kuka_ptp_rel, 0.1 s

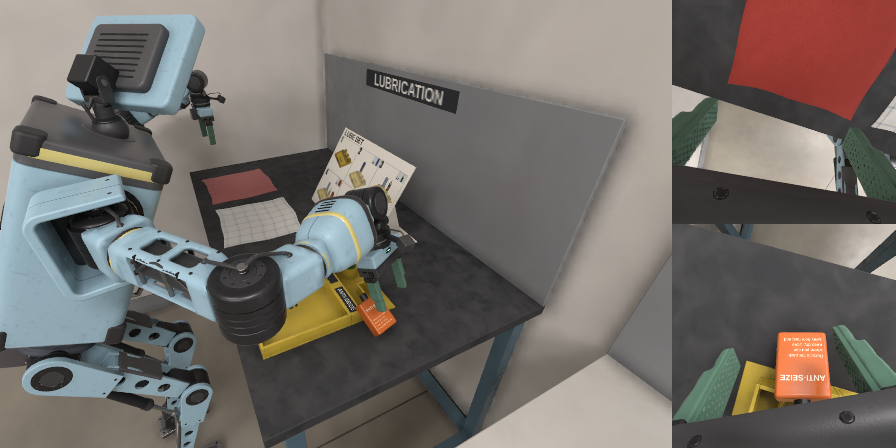R joints 120 67 -91 95 -111 94 -85, 534 -505 105, 11 -36 -93, -93 -36 3, 82. L joints 106 79 -53 104 94 -115 26, 422 481 212, -1 0 -100, 0 -100 0, 110. Torso joints 381. Base. Camera 148 -901 629, 45 72 -53, 84 -54 -1

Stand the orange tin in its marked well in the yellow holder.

R: PTP_REL {A1 -0.56, A2 -0.97, A3 -0.90, A4 3.04, A5 -3.01, A6 2.24, A7 6.28}
